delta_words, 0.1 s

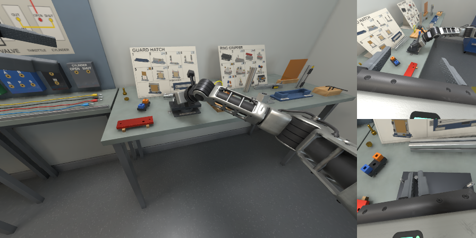R -2 266 548, -43 53 73, 86 0 51, 9. L -262 28 275, 75 28 60, 54 28 -80, 110. Base. Head -10 35. Camera 325, 0 58 82, 100 0 0

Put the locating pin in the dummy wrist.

R down 2 open 11 L right 0
